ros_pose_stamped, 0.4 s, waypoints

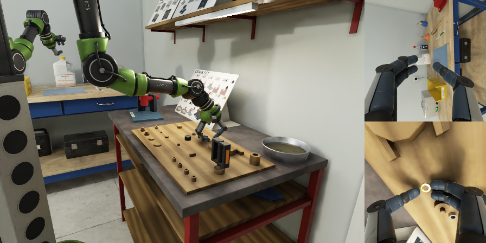R 375 -555 866, 4 -7 -100, -45 89 -8, 18, tips 0 -18 130, 12 17 130, -12 17 130. L 611 412 1241, 90 33 -30, -29 -10 -95, 30, tips 0 24 145, 12 -23 146, -12 -23 146. Base. Camera -504 -705 1223, 91 29 -30, 31 -95 1
right_pose: {position: {x: 0.3746, y: -0.5545, z: 0.8655}, orientation: {x: -0.230, y: 0.972, z: -0.039, w: 0.009}}
right_gripper: {position: 0.0176}
right_thumb: {thumb_x: 0.0000, thumb_y: -0.0179, thumb_z: 0.1296}
right_index: {index_x: 0.0115, index_y: 0.0166, index_z: 0.1303}
right_middle: {middle_x: -0.0115, middle_y: 0.0170, middle_z: 0.1302}
left_pose: {position: {x: 0.6106, y: 0.4124, z: 1.2414}, orientation: {x: -0.660, y: 0.465, z: -0.337, w: 0.484}}
left_gripper: {position: 0.0297}
left_thumb: {thumb_x: 0.0000, thumb_y: 0.0240, thumb_z: 0.1455}
left_index: {index_x: 0.0115, index_y: -0.0229, index_z: 0.1461}
left_middle: {middle_x: -0.0115, middle_y: -0.0229, middle_z: 0.1461}
base: {forward: 0.0000, left: 0.0000, turn_left: 0.000}

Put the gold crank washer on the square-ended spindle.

right_pose: {position: {x: 0.3739, y: -0.5542, z: 0.8626}, orientation: {x: -0.230, y: 0.973, z: -0.038, w: 0.009}}
right_gripper: {position: 0.0180}
right_thumb: {thumb_x: 0.0000, thumb_y: -0.0181, thumb_z: 0.1297}
right_index: {index_x: 0.0115, index_y: 0.0169, index_z: 0.1305}
right_middle: {middle_x: -0.0115, middle_y: 0.0172, middle_z: 0.1303}
left_pose: {position: {x: 0.6103, y: 0.4127, z: 1.2415}, orientation: {x: -0.660, y: 0.465, z: -0.337, w: 0.484}}
left_gripper: {position: 0.0302}
left_thumb: {thumb_x: 0.0000, thumb_y: 0.0236, thumb_z: 0.1454}
left_index: {index_x: 0.0115, index_y: -0.0232, index_z: 0.1462}
left_middle: {middle_x: -0.0115, middle_y: -0.0232, middle_z: 0.1462}
base: {forward: -0.0001, left: -0.0001, turn_left: 0.000}
